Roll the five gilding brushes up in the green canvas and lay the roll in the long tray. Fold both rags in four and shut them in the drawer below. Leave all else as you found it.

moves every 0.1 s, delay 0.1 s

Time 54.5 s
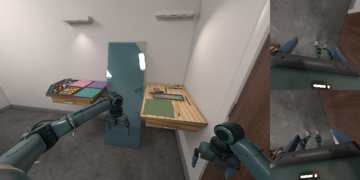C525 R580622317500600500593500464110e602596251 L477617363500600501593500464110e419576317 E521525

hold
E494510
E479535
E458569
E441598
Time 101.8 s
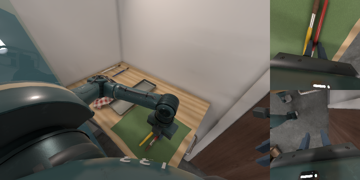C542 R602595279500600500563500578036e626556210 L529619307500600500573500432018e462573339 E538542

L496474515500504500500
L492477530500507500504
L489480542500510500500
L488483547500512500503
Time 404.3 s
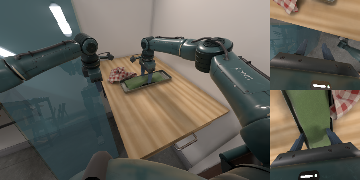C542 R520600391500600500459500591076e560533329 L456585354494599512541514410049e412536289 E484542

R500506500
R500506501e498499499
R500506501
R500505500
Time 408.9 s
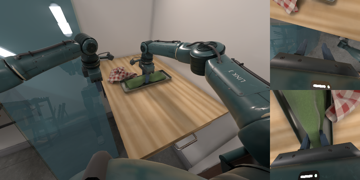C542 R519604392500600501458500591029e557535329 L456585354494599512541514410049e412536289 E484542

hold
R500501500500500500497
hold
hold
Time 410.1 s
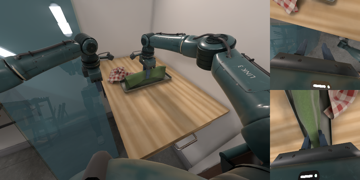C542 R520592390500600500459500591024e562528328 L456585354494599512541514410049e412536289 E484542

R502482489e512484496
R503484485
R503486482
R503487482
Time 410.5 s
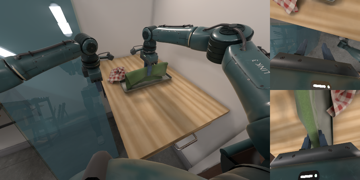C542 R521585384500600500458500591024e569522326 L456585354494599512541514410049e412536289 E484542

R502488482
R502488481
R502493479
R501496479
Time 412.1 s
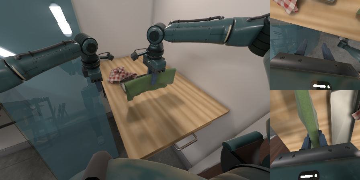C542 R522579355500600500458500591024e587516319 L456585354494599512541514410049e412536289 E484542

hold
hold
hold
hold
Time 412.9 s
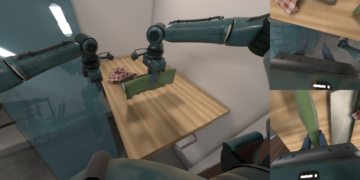C542 R522579356500600500458500591024e587516319 L456585354494599512541514410049e412536289 E484542

hold
hold
hold
hold
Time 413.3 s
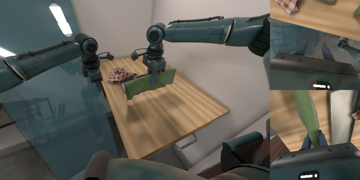C542 R522579356500600500458500591024e587516319 L456585354494599512541514410049e412536289 E484542

hold
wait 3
R501500494e503496497
R503500487
R504499479500500500497
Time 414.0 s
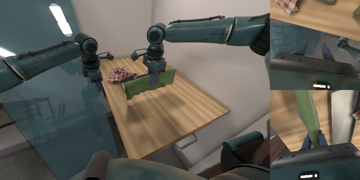C542 R523579353500600500458500591024e588515318 L456585354494599512541514410049e412536289 E484542

R505499473500500500497
R505499470
R506499470
R506499470500500499497e512496491
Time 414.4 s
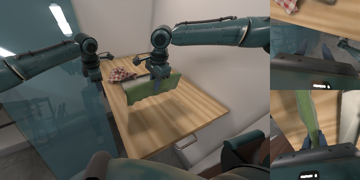C542 R525579341500600500458500591023e594515315 L456585354494599512541514410049e412536289 E484542

R506499470e511495491
R505499470e511497492
R505499470e512499492
R506500470e511500492
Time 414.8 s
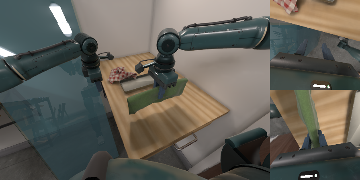C542 R527578329501600501458500591023e599513311 L456585354494599512541514410049e412536289 E484542

R506501471e512500492
R507501471
R507502470
R507503470
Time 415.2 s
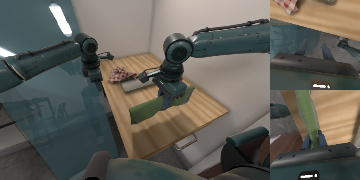C542 R530579318501600501458500591023e602513309 L456585354494599512541514410049e412536289 E484542

R507503472
R506507475
R505512481
R500516496e498503503
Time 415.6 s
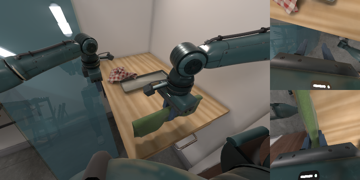C542 R532582306501600501458500591023e606516306 L456585354494599512541514410049e412536289 E484542

R494518512e492503509
R490519521e488505513
R490519522e486505513
R490519522e487504512
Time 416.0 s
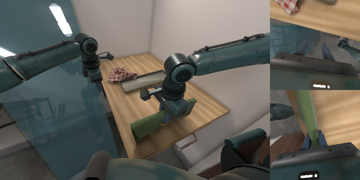C542 R529590312501600500458500591023e602517311 L456585354494599512541514410049e412536289 E484542

R490519521e486505512
R490519522e488506511
R491518520e488507510
R493515517e491505508
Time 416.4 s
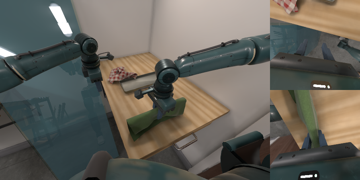C542 R525598321501600500458500591023e596520315 L456585354494599512541514410049e412536289 E484542

R494511512
R497505507
hold
hold
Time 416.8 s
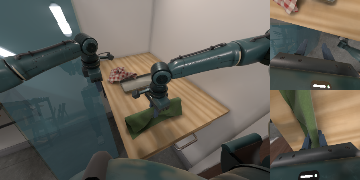C542 R524601325501600500458500591023e593521317 L456585354494599512541514410049e412536289 E484542

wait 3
R500500500
R499501501
R499502502
R498503503
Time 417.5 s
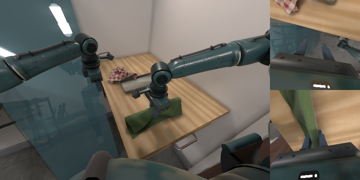C542 R524601325501600500458500591023e593521317 L456585354494599512541514410049e412536289 E484542

R498504503
R498504503
R500499499
R501499498
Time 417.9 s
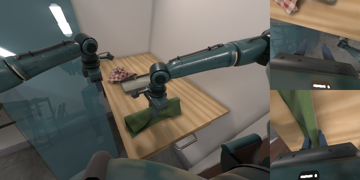C542 R523602326501600500458500591023e592521318 L456585354494599512541514410049e412536289 E484542

R501500499
hold
hold
hold
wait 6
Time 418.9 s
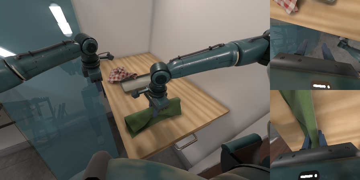C542 R523602326501600500458500591023e593521318 L456585354494599512541514410049e412536289 E484542

hold
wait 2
R500501500500500500497
hold
R500501500500500500510
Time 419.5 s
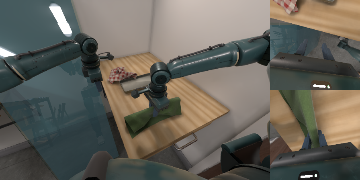C542 R523602326501600500458500591023e593521318 L456585354494599512541514410049e412536289 E484542

R500501500500500501504
R500502501500500501505
R500501503
R499501504500500500505
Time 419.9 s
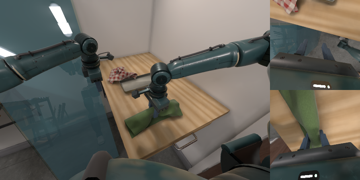C542 R523602326500600500458500591031e593522318 L456585354494599512541514410049e412536289 E484542

R498501504
R498502503500500500506
R498502504
R498503504500500500506
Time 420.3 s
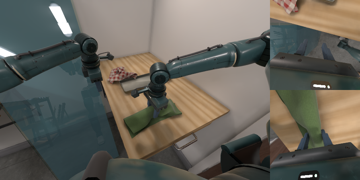C542 R523603328500600500458500591042e592522318 L456585354494599512541514410049e412536289 E484542

R498502504
R498502504500500500506
R498502505
R498502505500500500506
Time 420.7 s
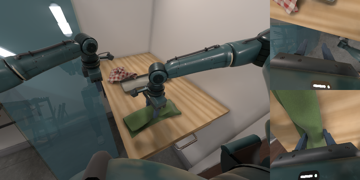C542 R522604330500600500458500591054e591523319 L456585354494599512541514410049e412536289 E484542

R498502504
R498501504500500500506
R498500505
R498500505500500500506
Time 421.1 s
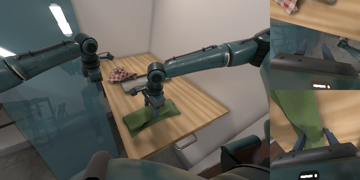C542 R521604331500600500458500591066e590523319 L456585354494599512541514410049e412536289 E484542

R498500504
R498500504500500500506
R498500504
R499500504
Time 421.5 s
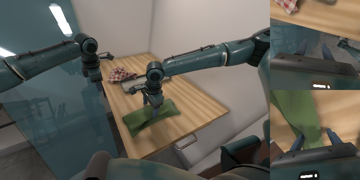C542 R520604333500600500458500591078e589523320 L456585354494599512541514410049e412536289 E484542

hold
hold
hold
R500497499500500500503 L503502494500500498505
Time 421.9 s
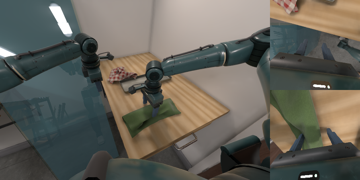C542 R520604334500600500458500591078e589523320 L456585354494599512541514410049e412536289 E484542

R501494498 L506504487501500495513
R501489498 L509506479502501492500
R501486498 L511507474502501490509
R500484499 L513508472502501488500
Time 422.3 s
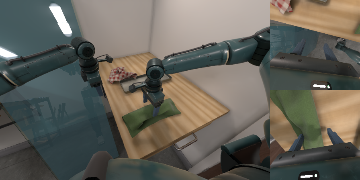C542 R520601333500600500458500591081e590523320 L458587348502599514541512410066e407539287 E484542

R501485500500500500505e500491497 L513508471502501488508
R504488501 L513508471502502488500
R509493500500500500503 L513508471502502489508
R514496501 L513508472501501489500
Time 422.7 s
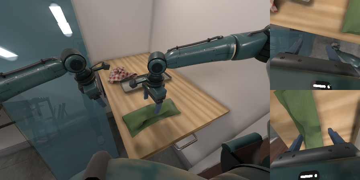C542 R522595333500600500458500591089e592519317 L465590334521596518541508409086e395547278 E484542

R516498502500500499503 L514509472501501489504e483512482
R516498502 L514511473502501489500
R515499502500500500503 L515513474502500490504
R516499503 L515513475502500490500
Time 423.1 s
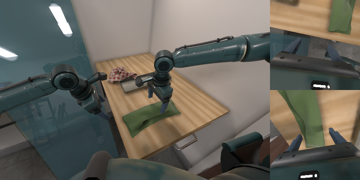C542 R529595334500600500458500591095e598520314 L471595323536591520541504409094e389553270 E484542

R516499503500500500503 L516513475502500490504
R516498502 L515513475502501491500
R515498501 L515513475501501491500
R513499501 L512510480501500492500
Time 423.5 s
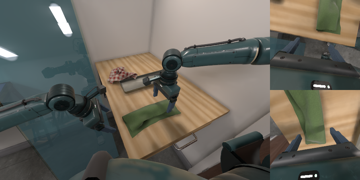C542 R535594335500600500458500591098e604522310 L477600313548585523541501409098e386560263 E484542

R509500501 L509508486501500494500
R505500501 L504504493
R502500501500500500503
R500500500
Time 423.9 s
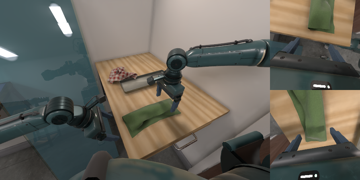C542 R538594335500600500458500591099e606523309 L479602309552582524541500409098e385562261 E484542

L500500500
hold
hold
L502495501499500503503
R501501500500500500503 L504489502497500506505
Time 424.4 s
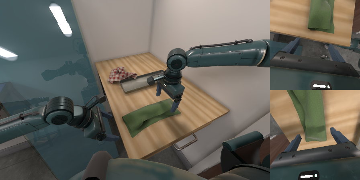C542 R538594335500600500458500591101e606522309 L479602309552582523541500409098e385562262 E484542

R502502500 L507482503496500510500
R502504500 L510478505494500512500
R502504500 L515482507494500514500
R501505500 L520490508494500515500e538477540
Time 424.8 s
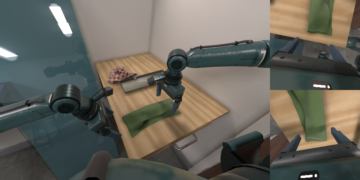C542 R538595335500600500458500591104e606523309 L483595311539590517541500409103e394554275 E484542

R500505500 L523496509494500515500
R500506500 L524498510493500514500
R500506500 L525499510493500514500
R500505500 L525499510494500514500
